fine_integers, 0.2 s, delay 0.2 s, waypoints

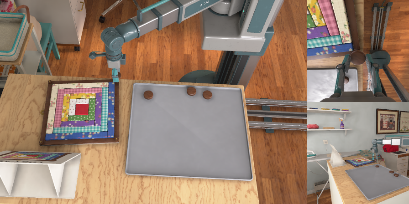R 537 377 58, 0 0 -100, 0 -100 0, 43. Camera 373 1256 1220, -1 -54 -84, -100 -3 3
53730,37652,5810,-31411,43,23,4297

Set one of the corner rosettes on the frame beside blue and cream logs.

53717,37678,4435,-31404,-22,-4,3330
